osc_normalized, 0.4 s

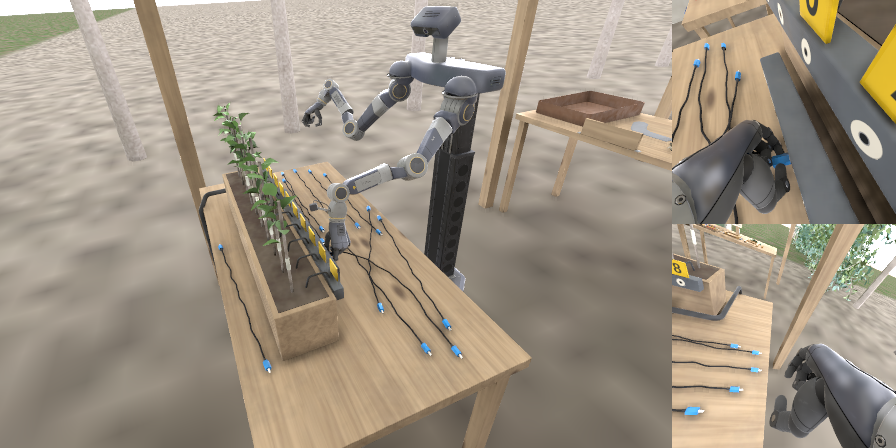R 425 -533 223, 11 28 -95, 94 -34 1, 16, tips 17 25 107, 17 69 108, 6 43 74, -10 40 66, -21 39 60. L 700 346 43, 35 -27 -90, 8 -94 32, 0, tips 13 -38 104, 18 -60 107, 7 -45 63, -10 -43 56, -22 -42 51. Base. Camera 1035 1326 854, -30 -78 -55, -92 39 -5

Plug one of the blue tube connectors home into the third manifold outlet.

[0.002, 0.000, -0.001, 0.000, 0.000, 0.000, 0.67, 0.000, 0.000, 0.000, 0.000, 0.000, 0.000, 0.000, 0.000, 0.000, 0.000, 0.000, 0.000, 0.000, 0.000, 0.000, -0.022, 0.012, -0.014, 0.000, 0.000, 0.000, 1.00, 0.000, 0.000, 0.000, -0.001, -0.012, 0.018, 0.000, 0.000, 0.000, 0.000, 0.000, 0.000, 0.000, 0.000, 0.000, 0.000, 0.000, 0.000]
